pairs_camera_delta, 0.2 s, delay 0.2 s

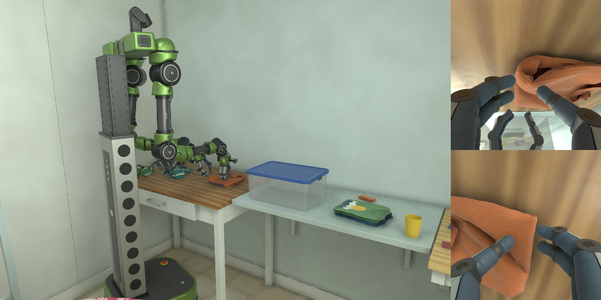R 5 165 1987, 8 94 32, -40 32 -86, 28, tips 0 -23 146, 12 22 146, -12 22 146. L -110 142 2073, 48 87 -4, 57 -28 78, 28, tips 0 23 145, 12 -22 147, -12 -22 147. Base. Camera 1400, -2 -98 -20

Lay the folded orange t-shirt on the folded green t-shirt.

R: position x=+1 y=+33 z=+6 rotation rx=+0.1 ry=+0.0 rz=+0.0 grip=-1 thumb thumb_x=+0 thumb_y=+1 thumb_z=+0 index index_x=+0 index_y=+0 index_z=+0 middle middle_x=+0 middle_y=+0 middle_z=+0 | L: position x=+4 y=+36 z=+4 grip=+1 thumb thumb_x=+0 thumb_y=+0 thumb_z=+0 index index_x=+0 index_y=+0 index_z=+0 middle middle_x=+0 middle_y=+1 middle_z=+0 | base forward=+0 left=+0 turn_left=+0.0
